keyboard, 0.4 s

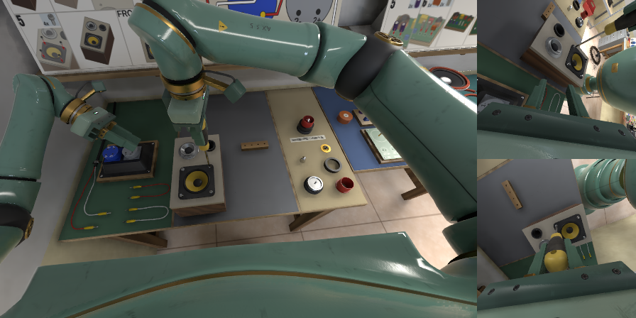R -85 316 254, 0 100 0, -5 0 -100, 31. L -299 410 294, 72 67 -19, 27 -52 -81, 40. Base. Head -5 59. Camera 596, 0 86 51, 100 0 0

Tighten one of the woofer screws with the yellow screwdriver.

R> a1 w2 q48 x31
